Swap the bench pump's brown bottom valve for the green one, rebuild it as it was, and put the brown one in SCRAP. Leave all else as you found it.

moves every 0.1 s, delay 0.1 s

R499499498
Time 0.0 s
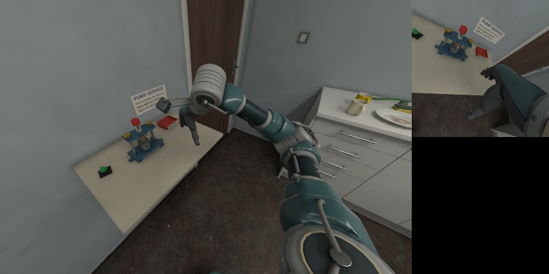C541 R484581348500600500452500587096t515488623i521606624m504606625r487607622l472604602e567575328

R499498498
R500494498e502495499
R500488499e503488499
R500481499e502483499
R499477498e501480500
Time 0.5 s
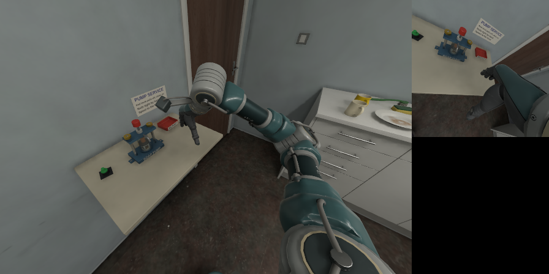C541 R484580348500600500452500587096t515488623i521606624m504606625r487607622l472604602e567576328

R499476498e500479500
R499476498e501479500
R500478499e501479499
R500478499e502479499
R500480498e502480499
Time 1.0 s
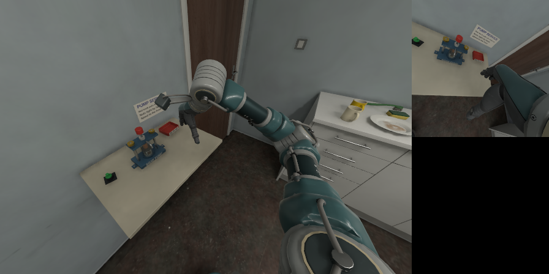C541 R484579348500600500452500587096t515488623i521606624m504606625r487607622l472604602e566575329

R499481498e502482499
R499480498e502481499
R499479498e502480499
R500478498e502479499
R500480498e502480499
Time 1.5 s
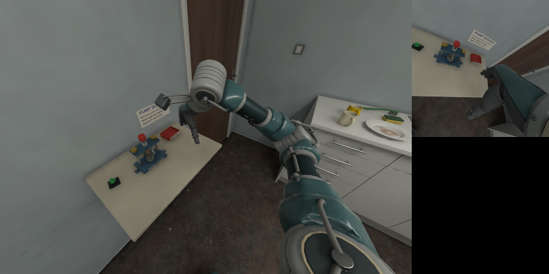C541 R484579348500600500452500587096t515488623i521606624m504606625r487607622l472604602e566575329

R499481499e502482499
R499481498e502481499
R499479498e502480499
R500478498e502480499
R500479498e502480499
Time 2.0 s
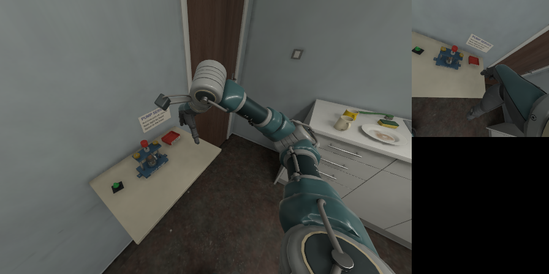C541 R484579348500600500452500587096t515488623i521606624m504606625r487607622l472604602e566575329

R499481498e502481499
R499480498e502481499
R499482498e503481498
R500486498e505483497
R500492498e503490498
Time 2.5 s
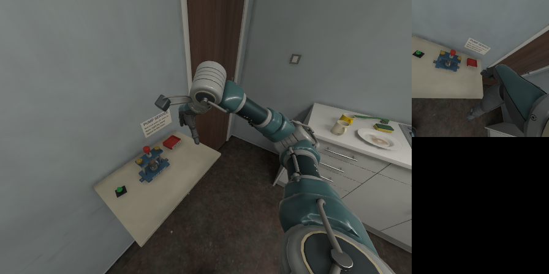C541 R484580348500600500452500587096t515488623i521606624m504606625r487607622l472604602e566576329

hold
hold
hold
hold
hold
B502498504
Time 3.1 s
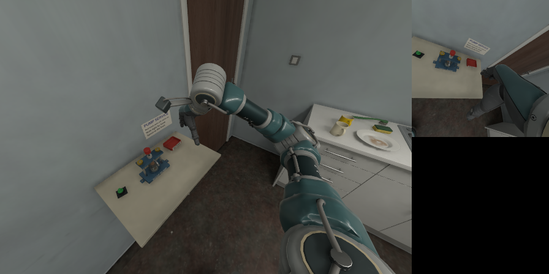C541 R484581348500600500452500587096t515488623i521606624m504606625r487607622l472604602e566575328

B508491515
B516481530
B525471546
B532464558
B538459566
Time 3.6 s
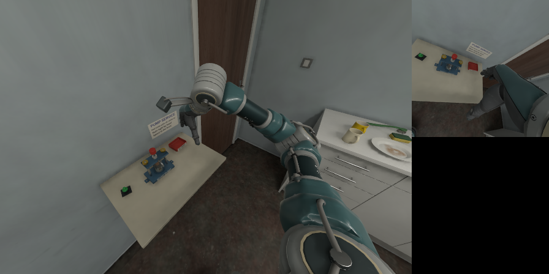C540 R484581349500600500452500588096t515488623i521606624m504606625r487607622l472604602e567575330

B540458569
B539459569
B535463564
B529468554
B522475541
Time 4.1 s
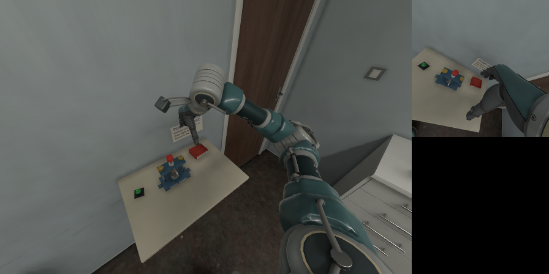C541 R483581348500600499452500587096t515488623i521606624m504606625r487607622l472604602e566575327

B513484525
B505494510
hold
hold
hold
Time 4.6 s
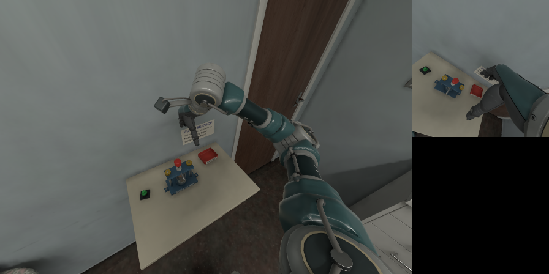C541 R484581347500600500452500587096t515488623i521606624m504606625r487607622l472604602e566575327

hold
hold
hold
hold
hold
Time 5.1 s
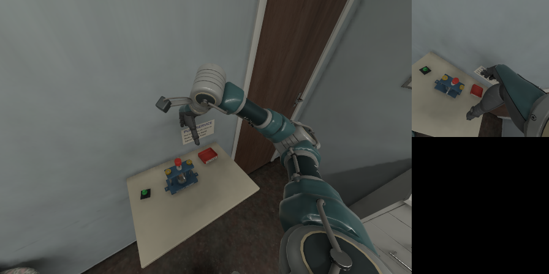C541 R484581348500600500452500588096t515488623i521606624m504606625r487607622l472604602e566575328

hold
hold
Rm500498500
Ri498500500m500481499r500489501l500498501
Ri496500500m500456485r500458494l502476507
Ri495500500m502444462r502436467l506446496
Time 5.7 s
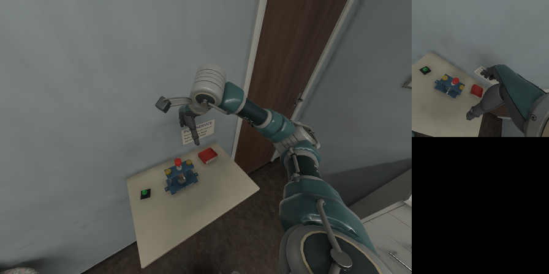C541 R484581348500600500452500587096t515488623i521606624m504602625r487605622l472604602e566575328

Ri496500500m502457456r503447447l507438468
Rm502480467r502475452l504460454
Rl502486464
Rm500498493r500500493
Rm500500495r500500498l501500497
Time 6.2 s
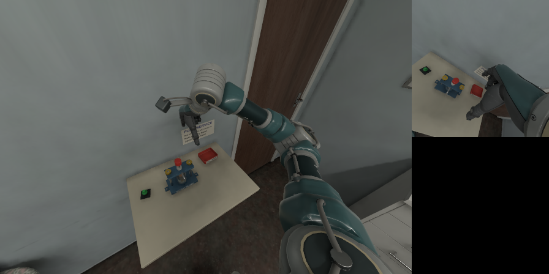C541 R484581348500600500452500588072t515488623i515605624m506543578r490540568l478538565e566575328

Rl501500498
R498501498r500500499l501500498
R495502497499499502500
R491504495498498503500l500500498
R488506494497497504500e501503499
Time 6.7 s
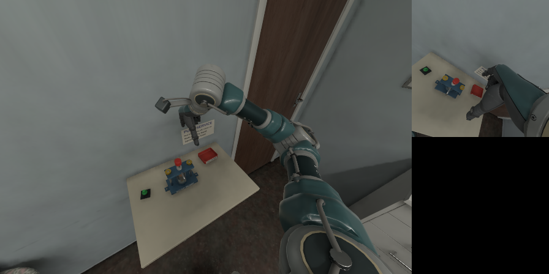C541 R483581348499600499451500587072t515488623i515605624m506544574r490540566l479538562e566575328

R485508493496497505500e501503499
R483510492495497506500l500501499e502504498
R480511489494496507500e501506498
R478513487493496509500e502508497
R475514486492495510500e500508498
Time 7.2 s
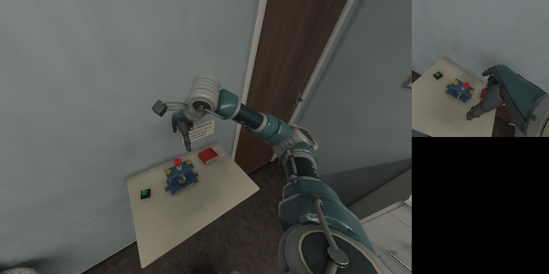C541 R475586344490599491446502584072t515488623i515605624m506544574r490540566l478539560e566578328

R474514484490495511500e502510497
R472514482489496512500e501511497
R471514479487496513500e501511497
R470513477486496514500e501511497
R470512475484497516500e501514495
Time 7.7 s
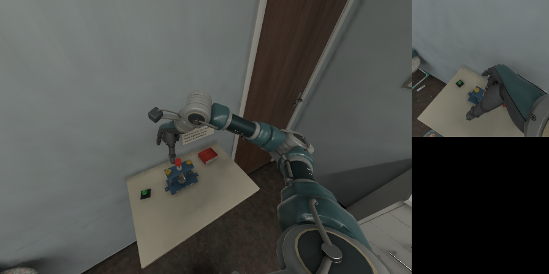C541 R461593336472592472439506579072t515488623i515605624m506544574r490540566l478539560e565582327

R471511474482498517500e501515494
R471510473481499517500e501513495
R472507474479500517500e500514495
R474505475477501518500e500516493
R476503477476502518500e501515493
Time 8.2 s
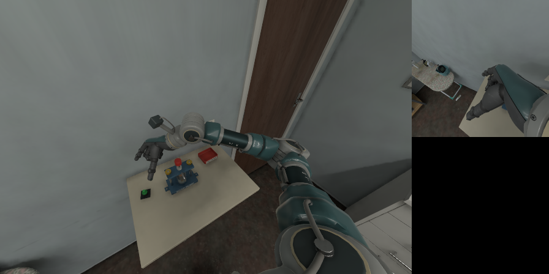C541 R445598322449566444434512574072t515488623i515605624m506544574r490540566l478539560e564589325

R478501479474504518500e501516492
R480500483473506519500e501516492
R483499488472508519500e501518491
R491489493470509519500e505512492
R501472498468509520500e511501494
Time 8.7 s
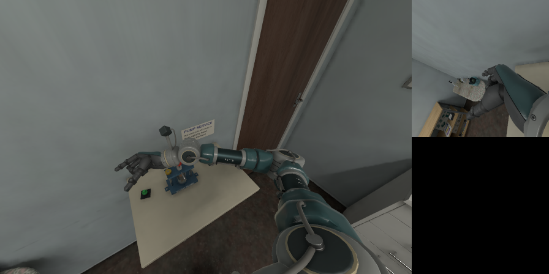C541 R433597313430514430434524571072t515488623i515605624m506544574r490540566l478539560e564598322

R510459506466510520500e515492497
R508460514459510518500e509495498
R499468519449507515500e496505499
R492476523442503514500e487513499
R490484526440500514500e484515499
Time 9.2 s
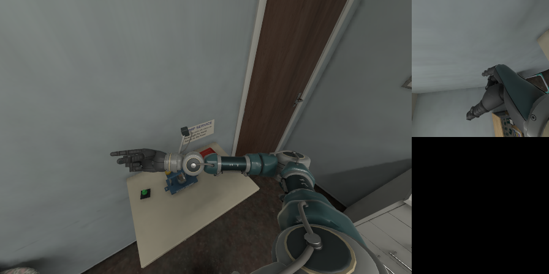C541 R435578320426448458434549557072t515488623i515605624m506544574r490540566l478539560e567597320

R492491527440499514500e485514499
R494498528440499515500e485514498
R495505527440499516500e485513498
R494512525440499517500e484513498
R493519523441499517500e484512498
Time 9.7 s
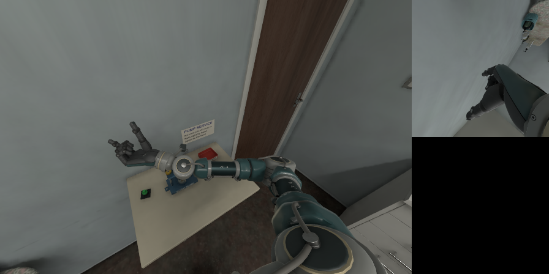C541 R432574338445424536417556493072t515488623i515605624m506544574r490540566l478539560e559604320

R493524519442499518500e485511497
R492525516444500520500e483512497
R489524514447502521500e478513497
R486523512449504522500e474513496
R485523508451506523500e473513495
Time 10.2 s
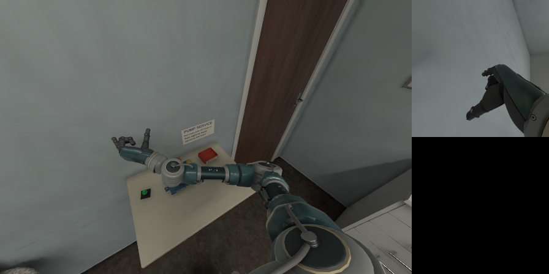C541 R430588351465478591407496463072t515488623i515605624m506544574r490540566l478539560e549610319

R485524503453507523500e474512495
R485524499455507523500e475511494
R485523496457508523500e475510493
R485523493458509523500e476510493
R485521490460510522500e476509493
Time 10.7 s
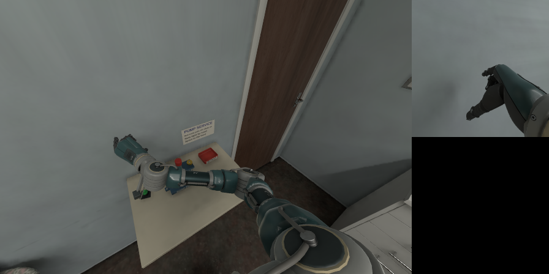C541 R423604353473543586420441504072t515488623i515605624m506544574r490540566l478539560e536616316

R486520488463511520500e477507492
R489518489467512517500e479505492
R502517497478515506500e485502496
R516515504488516495500e491498501
R524513507493516490500e494496503
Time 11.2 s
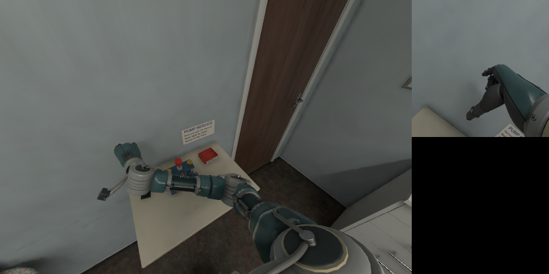C541 R419617349472579555448439560072t515488623i515605624m506544574r490540566l478539560e524619313

R525511506494515489500e494496503
R524510503495514489500e494496503
R522508500495513489500e494496503
R521507499495511490500e495496503
R519506498496510491500e496497502
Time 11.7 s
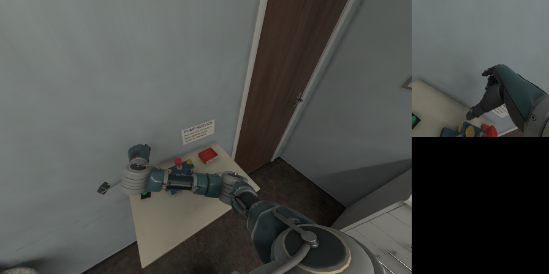C541 R432622351498586551456454577072t515488623i515605624m506544574r490540566l478539560e522618314

R518505497497510492500e496497502
R516503496497509493500e496497502
R514503496497507494500
R512502496497506495500
R510501496497505495500
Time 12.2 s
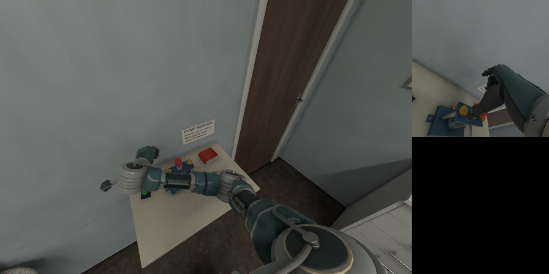C541 R442625350518588544464464586072t515488623i515605624m506544574r490540566l478539560e521617314

R507501496498504496500
R505501497499503497500
hold
R501499498
R500499498
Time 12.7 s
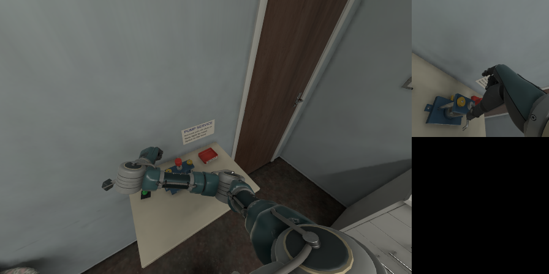C541 R446625349526588540468469590072t515488623i515605624m506544574r490540566l478539560e520617314

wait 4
R499499497
hold
hold
hold
R501505500497501499500t500504501i500491501
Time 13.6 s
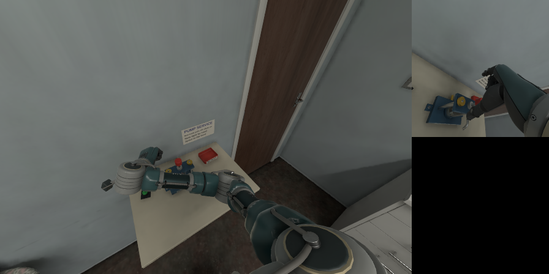C541 R446625348526588540468469590072t515488623i515605624m506544574r490540566l478539560e519617314

R503511503494502498500t500510501i500485501e500499501
R504518506490503497500t500511501i500484501
R506521510487504496500t500513500i500486500
R507523511485504496500t500512500i500486500
R507522511486504496500t500513500i500494500
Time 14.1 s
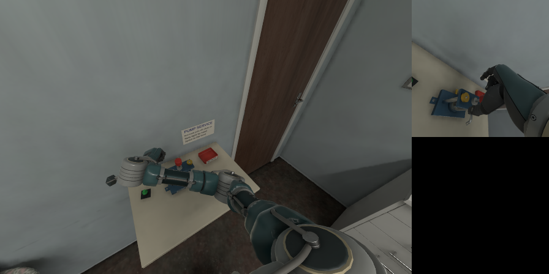C541 R449633351532592523472486595048t515502624i515586625m506544574r490540566l478539560e519617314

R506518507490503496500t500513500i500494500
R503512503494502498500t500506500i500494500r500500499l500500499
R501506500497501499500t501520497i502477496m500500498r500500498l501500498
Rt500501500i500499500m501500500r500501500l501500500
Rt500509499i500494499r500501500l501500500
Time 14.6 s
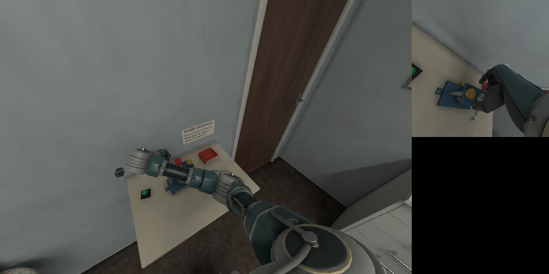C541 R451640354536593509476500597027t515516624i516572625m506544574r490540566l478539559e518618313

Rt499493501i498512502m500500501r500500501l500500501
hold
hold
hold
hold
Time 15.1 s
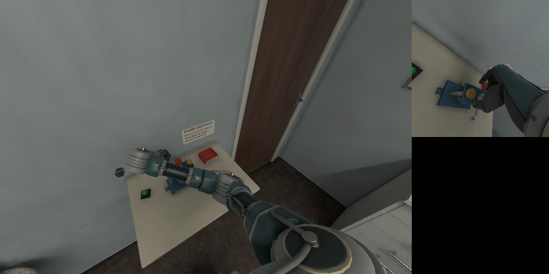C541 R451640354537593509475500597028t515517624i515577625m506543574r490540566l479539560e518618313

R502503498t500503500i500497500
R505506497t501507499i501494499
R506509496t501520496i502481496m500500498r500501498l500500498
R505511497t500504500i500496500m500500501r500501500l501500500
R503513498t500496501i500504501m500500501r500500501
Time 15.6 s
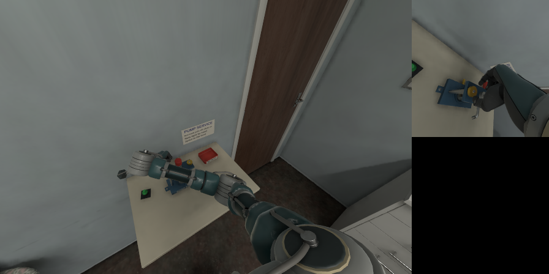C541 R453643353536593509475500597012t515528622i516566624m506543573r490540565l479539559e520619312

R501512498i499509502r500500501l500500501
R500508498
hold
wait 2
Rt500503500i500497500
Rt500505500i500495500
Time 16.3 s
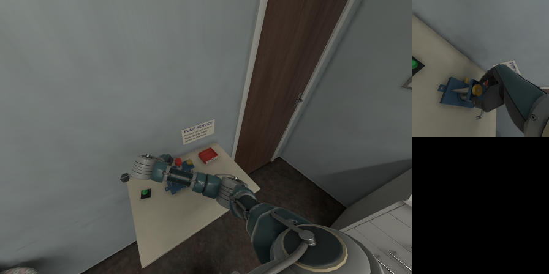C541 R454647353537593509475500597024t515520624i515573625m506543574r490541566l478539560e522621311

hold
Rt500504500i500495500
Rt500504500i500495500
Ri500495500
Rt500504500i500499500
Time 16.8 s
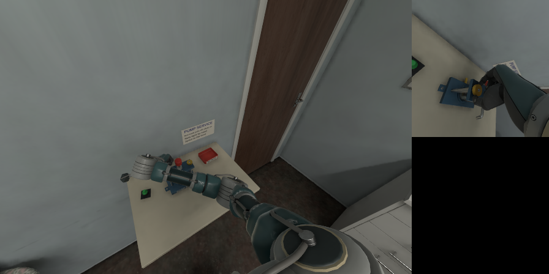C541 R454647353537593509475500597015t515525624i515567626m506543574r490541566l478539560e522621311

Rt500505499i500494498
Rt501515496i502483495m500500497r500500498l501500498
Rt502525491i504474490r500500497
R499499499500497500500t502527490i505472489m500500497l501500497
R499499498501485500500t502527490i505472489m500500497r500500497
R500498497501472500500m500500497r500500497l501500497e531495508
R500498496501465501500i505473489m500500497
